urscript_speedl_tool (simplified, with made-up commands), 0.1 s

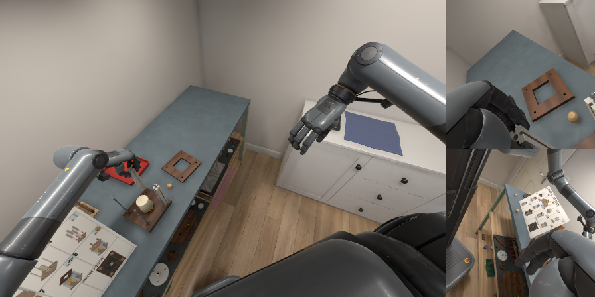R 263 398 362, 0 100 -1, -86 0 -50, 64, tips 17 6 124, 27 87 125, 6 87 125, -16 87 121. L -362 599 393, -1 100 -1, -45 -1 -89, 17, tips 17 -31 123, 25 -64 124, 6 -65 124, -14 -60 121. Base. Camera 803, 0 76 65, 100 0 0

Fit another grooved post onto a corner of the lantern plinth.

right: speedl(in_tool([0.000, 0.000, 0.000, 0.00, 0.00, 0.00]), a=5)
right: rq_move(85)
right: set_thumb([0.000, 0.000, 0.000])
right: set_index([0.000, 0.000, 0.000])
right: set_middle([0.000, 0.000, 0.000])
right: set_ring([0.000, 0.000, 0.000])
left: speedl(in_tool([0.002, -0.003, 0.129, 0.00, 0.00, 0.00]), a=5)
left: rq_move(250)
left: set_thumb([0.000, 0.000, 0.000])
left: set_index([0.000, 0.000, 0.000])
left: set_middle([0.000, 0.000, 0.000])
left: set_ring([0.000, 0.000, 0.000])
set_base([0.000, 0.000, 0.00])
